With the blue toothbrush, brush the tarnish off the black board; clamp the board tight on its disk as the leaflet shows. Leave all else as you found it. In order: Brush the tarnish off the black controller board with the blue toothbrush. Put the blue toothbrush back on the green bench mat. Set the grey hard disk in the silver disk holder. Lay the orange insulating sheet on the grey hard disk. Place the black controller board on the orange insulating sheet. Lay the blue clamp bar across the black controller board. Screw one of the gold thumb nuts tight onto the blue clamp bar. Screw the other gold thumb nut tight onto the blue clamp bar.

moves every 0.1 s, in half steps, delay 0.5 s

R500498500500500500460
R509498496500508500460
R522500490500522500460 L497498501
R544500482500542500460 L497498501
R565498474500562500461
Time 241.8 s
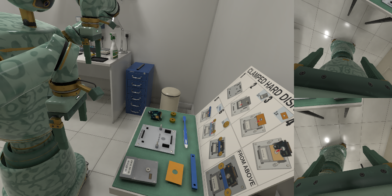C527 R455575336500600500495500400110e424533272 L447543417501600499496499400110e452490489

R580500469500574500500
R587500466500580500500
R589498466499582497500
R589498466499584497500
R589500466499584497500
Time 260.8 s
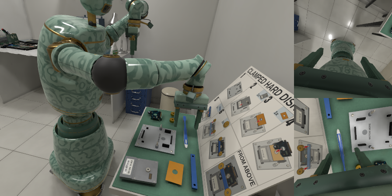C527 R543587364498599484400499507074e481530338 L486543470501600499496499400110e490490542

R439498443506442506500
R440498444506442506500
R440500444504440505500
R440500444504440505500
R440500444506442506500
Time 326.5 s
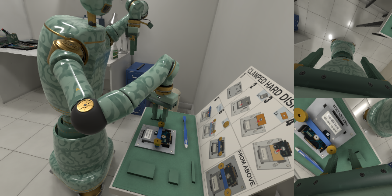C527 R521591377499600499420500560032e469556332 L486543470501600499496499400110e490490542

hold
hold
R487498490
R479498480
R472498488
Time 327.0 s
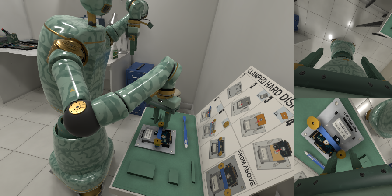C527 R521591370500600499420501560034e466556329 L486543470501600499496499400110e490490542

R469500500
R468500513
R469500523
R485500528
R499498528
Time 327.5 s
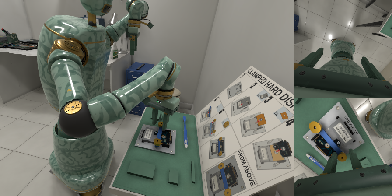C527 R519591368500600499420501560034e463556328 L486543470501600499496499400110e490490542

R512498531
R521498531
R524498526
R528498520
R530498504
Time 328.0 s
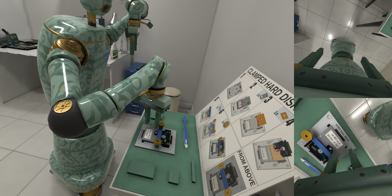C527 R512591371500600499420501560033e460554326 L485543470501600499496499400110e490490542

R531498488
R531498477
R530498471
R510498464
R489500465
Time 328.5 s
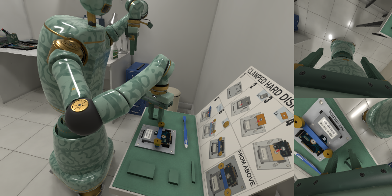C527 R517591378499600499420500560032e467555330 L485543470501600499496499400110e490490542

R486498477
hold
hold
R500500500500500500481
hold
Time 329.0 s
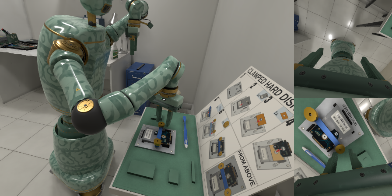C527 R523591372499600499420500560033e468556331 L486543470501600499496499400110e490490542

hold
hold
R498500499500508500500
R498500499500548500500
R498500499500588500500
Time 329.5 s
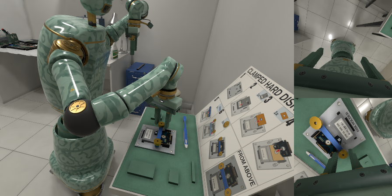C527 R522591370500600499420500560025e466556329 L486543470501600499496499400110e490490542

R498500499500606500500
R500500500500610500500
R500498500500610500500e500486496
R500498500500610500500
R500498500500610500500
